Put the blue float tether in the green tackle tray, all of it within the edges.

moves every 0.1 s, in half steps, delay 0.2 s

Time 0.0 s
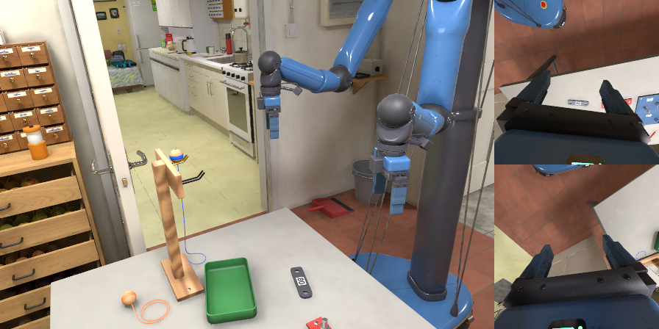C523 R515599548500600500506500400094e579565589 L579616450500600500506500400094e629581508

hold
B502501500
B507503500
B515505500
B521507500
B526509500
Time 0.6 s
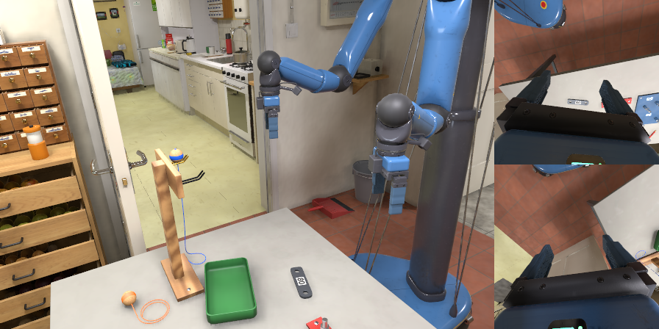C523 R513599547500600500506500400094e578565588 L578615449500600500506500400094e627581507

B530510500
B532511500
B531511500
B529510500
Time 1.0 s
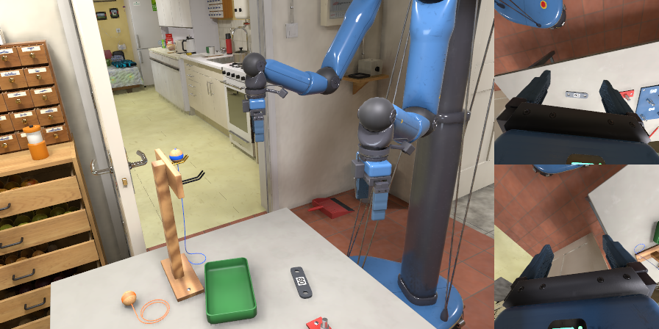C523 R499599541500600500506500400094e563565582 L563616443500600500506500400094e613581501

B526509500
B521507500
B515505500
B508503500
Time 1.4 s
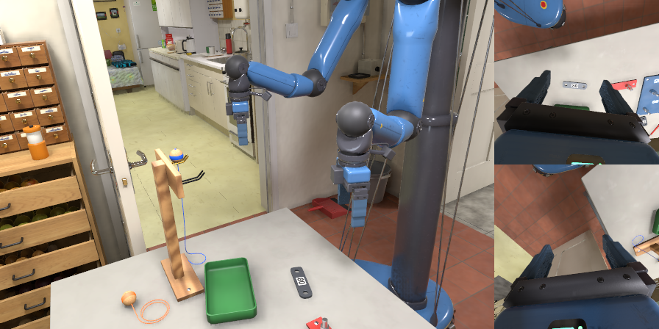C523 R488599537500600500506500400094e554565578 L553616439500600500506500400094e604581497

hold
hold
hold
hold
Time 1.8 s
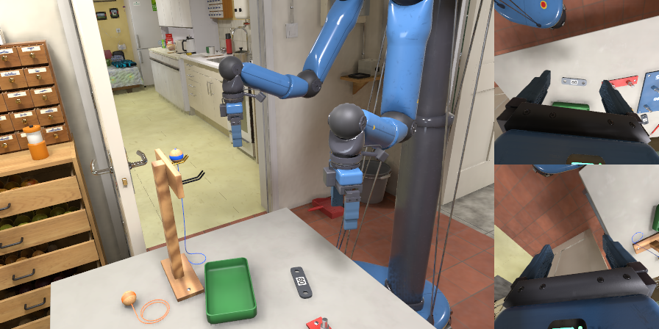C523 R485599535500600500506500400094e550565577 L550616438500600500506500400094e599581496

hold
hold
L488496505499498504472
L475490510498496509500
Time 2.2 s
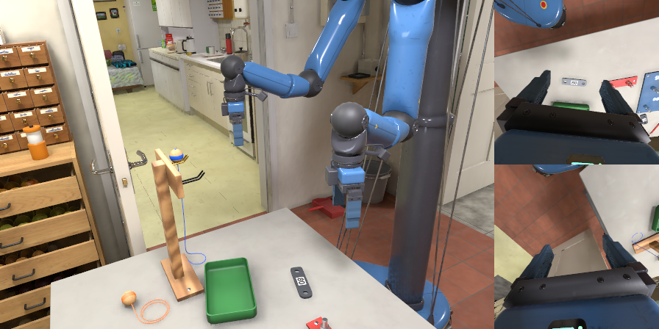C523 R486599536500600500506500400094e550565577 L550616438500600500506500400094e600581496

L454482518497494516500
L435476525494492522500
L415472532492492527500
L404468535492490533500
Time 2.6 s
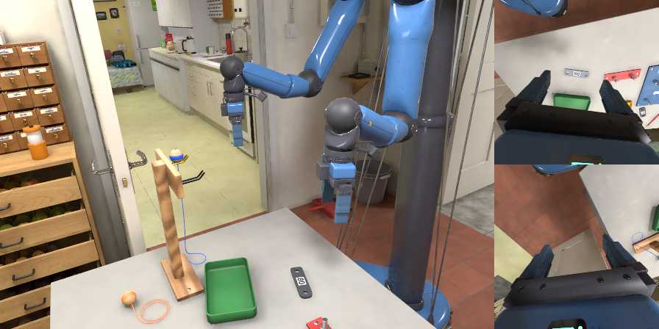C523 R486599536500600500506500400094e550565577 L540612442489599497511498401094e600581496

L401466535492488533500
L401464535492488533500
L401462535491488535500
L404462535491488535500
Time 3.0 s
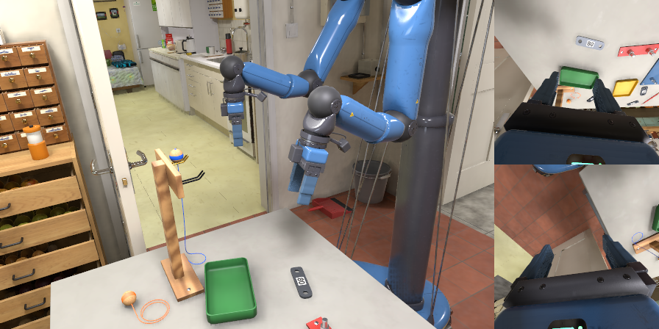C523 R485599536500600500506500400094e550565577 L521606448469595489519495402066e600581497

L403462537492490536500
L401462535492490536500
L403460534491488535500
L403462534492488533500
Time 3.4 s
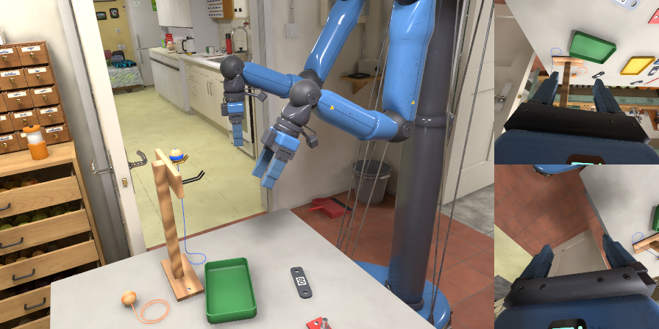C523 R486599536500600500506500400094e550565577 L497597457445581478531495405066e597581496

L403460534492488533500
L406460534489490533500
L415464532490490532500
L428468530493492526500
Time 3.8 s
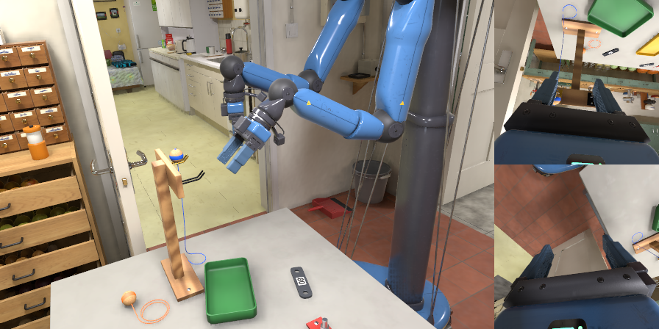C523 R486599535500600500506500400094e550565577 L478589464432566468539497408066e592581495

L449476518494494519500
L469486510496496513500
L488492505
L497496500
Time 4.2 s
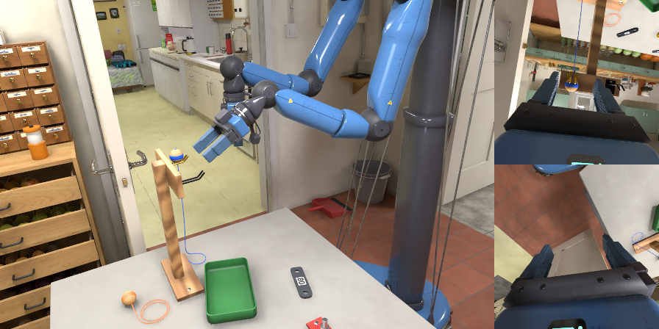C523 R485599536500600500506500400094e550565577 L464583469424552461545499411066e584580496

hold
hold
L488502495
L475502489
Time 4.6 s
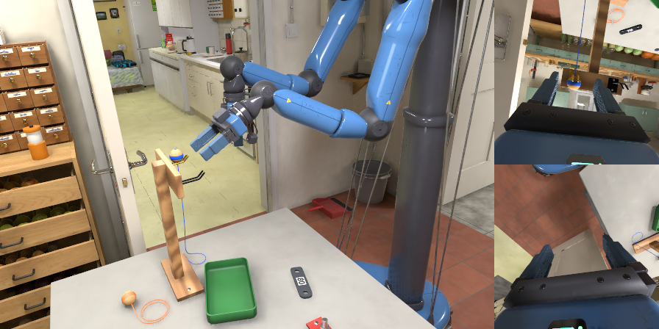C523 R486599535500600500506500400094e550565577 L463583470423550461545500411066e583580496

L461500481
L452500476
L455500478
L464500481
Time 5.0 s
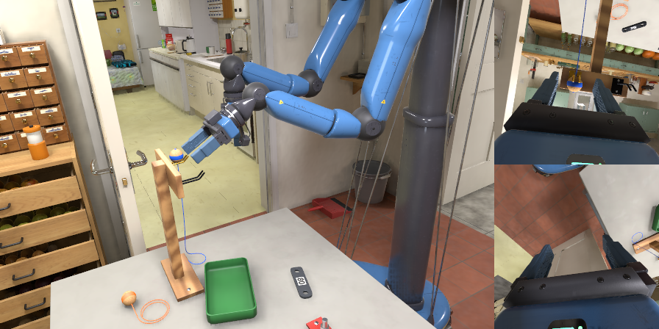C523 R486599536500600500506500400094e550565577 L456583466423550461545500411066e578578496

L474498487
L485498492
L493498496
hold
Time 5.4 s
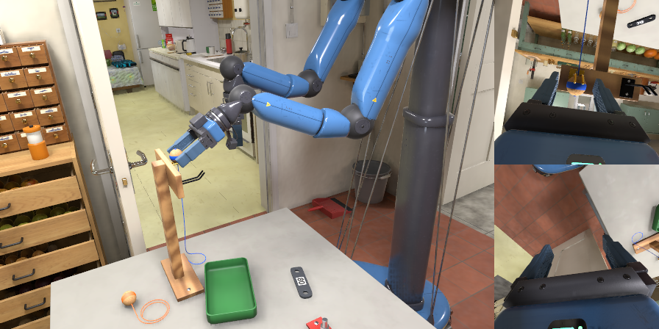C523 R485599535500600500506500400094e550565577 L448583463423550461545500411066e570576494

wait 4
L501498501
hold
L501500501
hold
hold
L500500500500500500463
hold
hold
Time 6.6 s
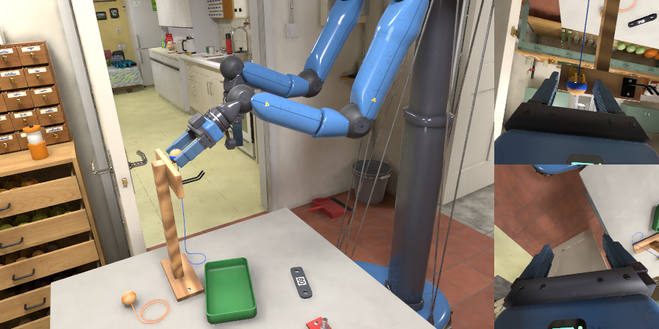C523 R486599536500600500506500400094e550565577 L448583462423550461545500411066e569576494

hold
hold
hold
L503494500
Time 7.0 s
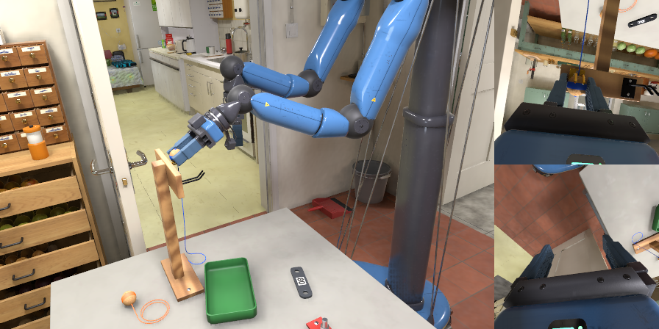C523 R486599535500600500506500400094e550565577 L448583462423550461545500411034e569576494

L503486500
L506468503500500503500
L512446508
L520428510499500501500
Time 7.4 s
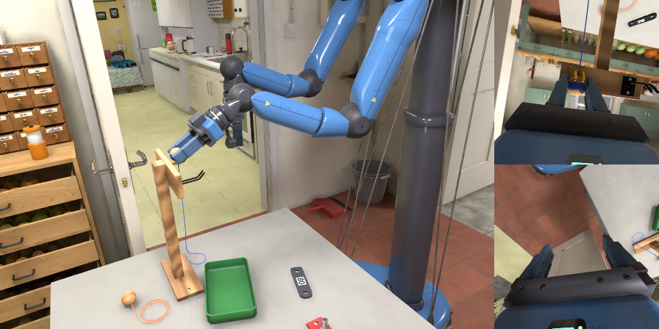C523 R486599536500600500506500400094e550565577 L448581462423550461545500411034e569576494

L527414508496500504500
L533406505496500507500
L540402501496502507500
L545404495495506509500
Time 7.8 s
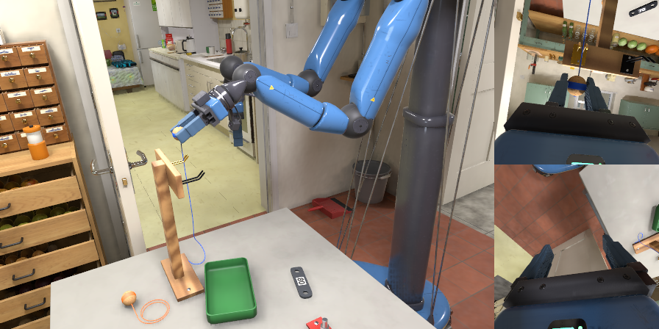C523 R486599536500600500506500400094e550565577 L452567464422548460545500411034e569575494

L550414486496508510500
L557426478498510509500
L564438474496512507500
L565452467497514506500
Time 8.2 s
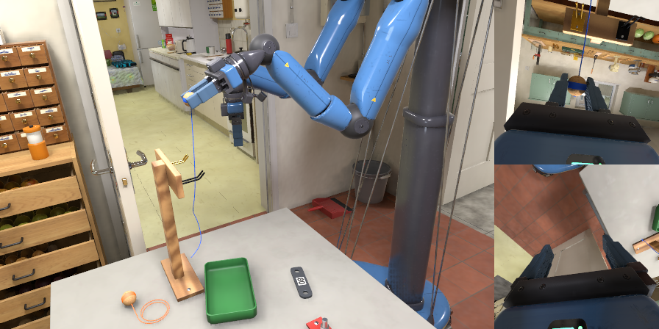C523 R486599536500600500506500400094e550565577 L462546463417541462541500409034e570576493

L563464460499514501500
L555478450500514500500
L543492439500516500500
L532498432500516500500
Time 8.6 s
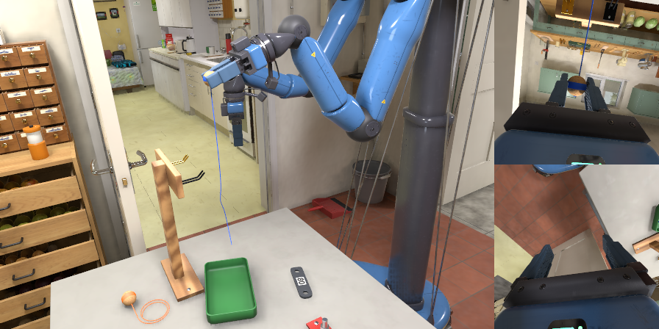C523 R486599536500600500506500400094e550565577 L476535456412537471532500405034e574577488

L521500428500514500500
L512500430500514500500
L506498436499514501500
L501500442500514500500
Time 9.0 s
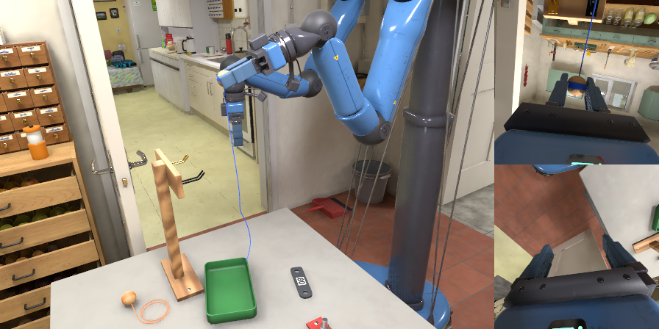C523 R486599536500600500506500400094e550565577 L484534442409537482520500402034e576576480

L494500449500514500500
L489498458500514500500
L484498464500514500500
L483500468500512500500
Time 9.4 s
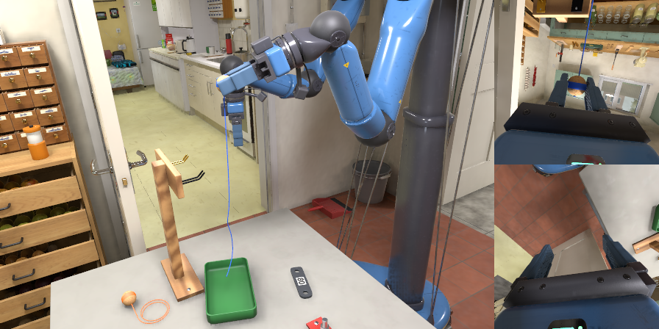C523 R486599535500600500506500400094e550565577 L484534428407537492508500400034e574573470

L484500475500508500500
L488498484500506500500
L491498492500504500500
R501498501 L496498496
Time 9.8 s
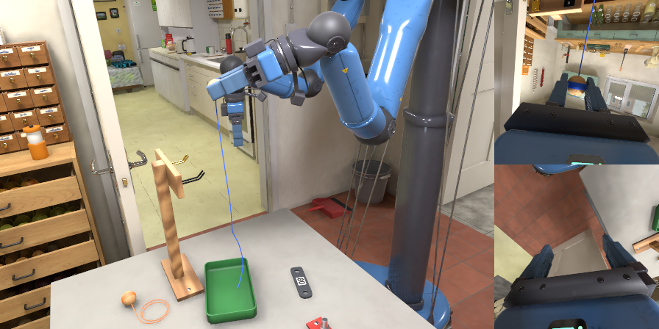C523 R486599535500600500506500400094e550565577 L480534421407537502499500400034e571569462

L499500499
hold
hold
hold
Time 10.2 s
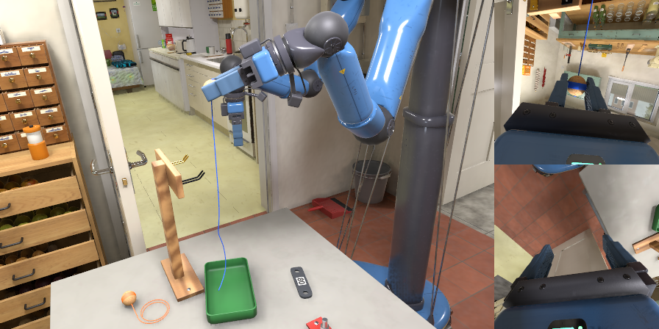C523 R486599536500600500506500400094e550565577 L479534420407537503497500400034e570568461

hold
hold
hold
hold
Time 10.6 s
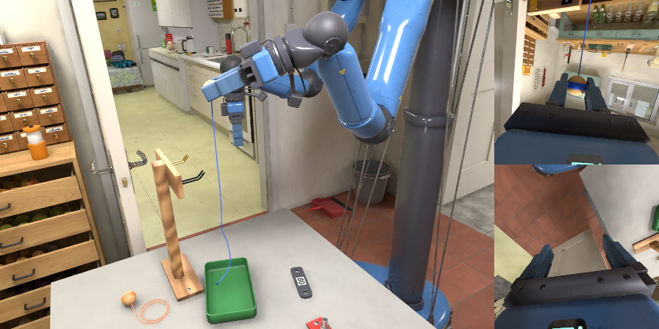C523 R486599536500600500506500400094e550565577 L479534420407537503497500400034e570568461

hold
hold
hold
hold
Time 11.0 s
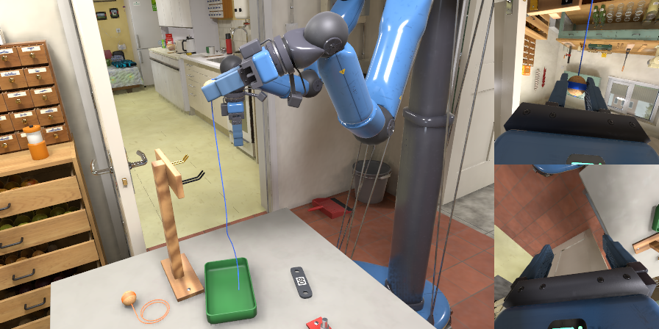C523 R486599536500600500506500400094e550565577 L479534420407537503497500400034e570568462

hold
hold
hold
hold
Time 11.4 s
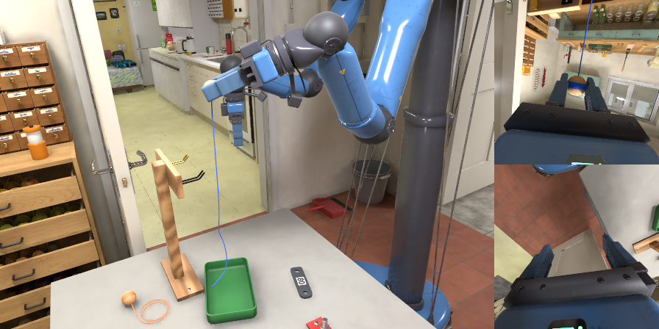C523 R486599536500600500506500400094e550565577 L479534420407537503497500400034e570568462

hold
hold
hold
hold
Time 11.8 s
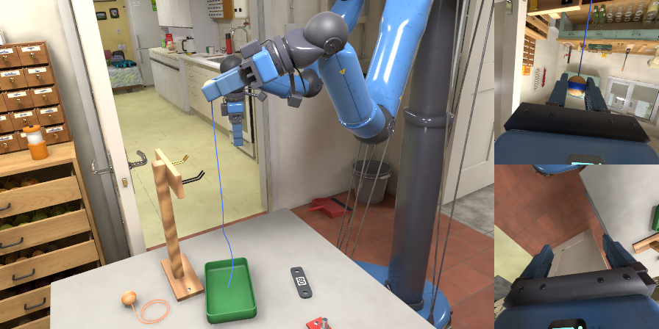C523 R486599536500600500506500400094e550565577 L479534420407537503497500400034e570568462

hold
hold
hold
hold
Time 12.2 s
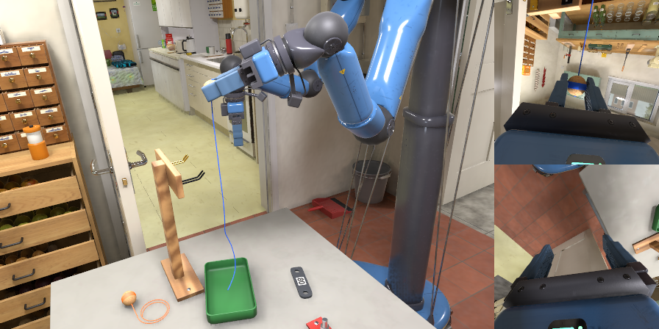C523 R486599536500600500506500400094e550565577 L479534420407537503497500400034e570568462

hold
hold
hold
hold
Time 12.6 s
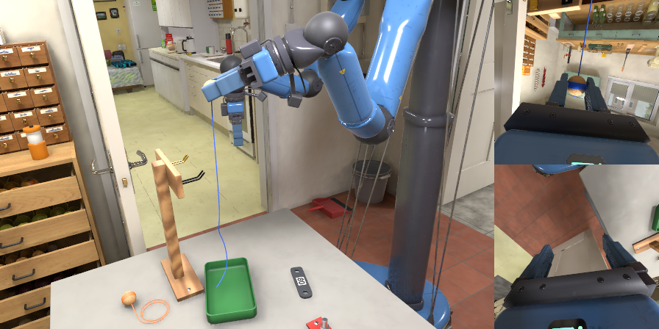C523 R486599536500600500506500400094e550565577 L479534420407537503497500400034e570568462

hold
hold
hold
hold
